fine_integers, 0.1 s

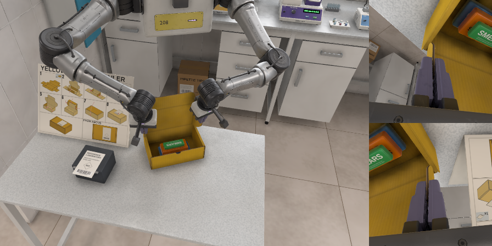R 457 -211 982, -33 3 -95, -21 -98 4, 2. L 443 13 983, -32 -6 -95, 32 -95 -4, 2. Base. Camera 1256 -259 1758, -70 18 -69, 22 97 2
45718,-21145,98234,30765,-3294,-5195,204,44279,1259,98270,30461,5092,-5112,204,0,0,0

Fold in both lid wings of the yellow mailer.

46478,-19887,97687,30682,399,-6273,39,45101,103,97720,30631,1448,-6266,0,-4,-7,-2
